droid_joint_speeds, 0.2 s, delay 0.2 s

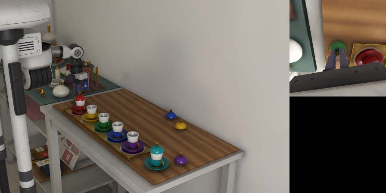R joints -99 90 96 108 92 85 156, 578 338 815, 0 0 -100, 26 -97 0, 11. Torso joints 600. Base. Camera -272 -1380 1555, 55 75 -37, 81 -59 1

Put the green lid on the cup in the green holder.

[-0.03, 0.26, -0.34, 0.12, -0.36, 0.23, -0.10, 0.94, 0.000, 0.000, 0.000, 0.00]
